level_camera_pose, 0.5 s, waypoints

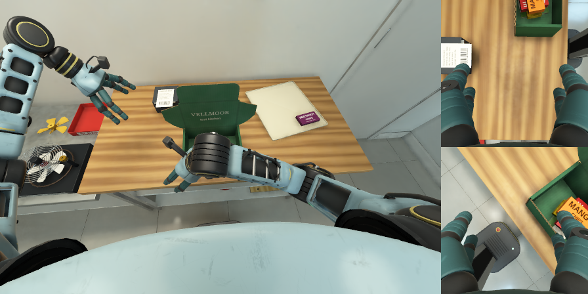R -104 452 182, -39 88 25, 53 -1 85, 110, tips 19 -63 131, 19 63 131, -19 63 131, -19 -63 131. L -314 385 384, 46 89 4, 9 0 -100, 112, tips 19 66 131, 19 -66 131, -19 -66 131, -19 66 131. Base. Head -5 60. Camera 627, 0 87 49, 100 0 0
R474613296461588525553499585110t500500500i500500500m500500500r500500500 L422596346546589504509500400112t500500500i500500500m500500500r500500500 B500500500 E500500

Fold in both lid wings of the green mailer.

R476614298460588524551499586107t500503500i500497500m500497500r500504500 L423598346t500497500i500504500m500504500r500496500
